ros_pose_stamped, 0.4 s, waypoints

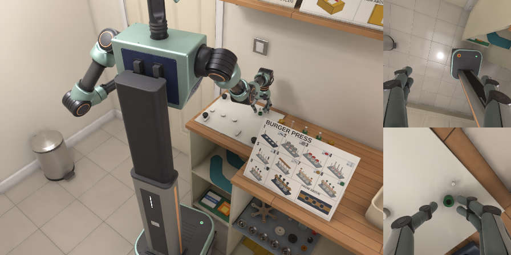R 580 -302 43, 0 0 -100, 56 -83 0, 35, tips 0 -27 146, 12 25 147, -12 26 147. L 215 283 127, 0 0 -100, 0 -100 0, 126, tips 0 75 145, 12 -74 147, -12 -74 147. Base. Camera -890 -589 1203, 67 33 -66, 42 -90 -3
right_pose: {position: {x: 0.5800, y: -0.3016, z: 0.0430}, orientation: {x: 0.956, y: 0.294, z: -0.002, w: 0.001}}
right_gripper: {position: 0.0352}
right_thumb: {thumb_x: 0.0000, thumb_y: -0.0268, thumb_z: 0.1458}
right_index: {index_x: 0.0115, index_y: 0.0253, index_z: 0.1465}
right_middle: {middle_x: -0.0115, middle_y: 0.0256, middle_z: 0.1468}
left_pose: {position: {x: 0.2147, y: 0.2829, z: 0.1266}, orientation: {x: 1.000, y: 0.000, z: 0.001, w: 0.001}}
left_gripper: {position: 0.1261}
left_thumb: {thumb_x: 0.0000, thumb_y: 0.0751, thumb_z: 0.1454}
left_index: {index_x: 0.0115, index_y: -0.0741, index_z: 0.1465}
left_middle: {middle_x: -0.0115, middle_y: -0.0741, middle_z: 0.1465}
base: {forward: 0.0000, left: 0.0000, turn_left: 0.000}

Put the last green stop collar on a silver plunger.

right_pose: {position: {x: 0.5808, y: -0.3033, z: 0.0249}, orientation: {x: 0.956, y: 0.294, z: -0.001, w: 0.001}}
right_gripper: {position: 0.0175}
right_thumb: {thumb_x: 0.0000, thumb_y: -0.0162, thumb_z: 0.1458}
right_index: {index_x: 0.0115, index_y: 0.0167, index_z: 0.1465}
right_middle: {middle_x: -0.0115, middle_y: 0.0170, middle_z: 0.1468}
left_pose: {position: {x: 0.2147, y: 0.2827, z: 0.1266}, orientation: {x: 1.000, y: 0.000, z: 0.002, w: 0.000}}
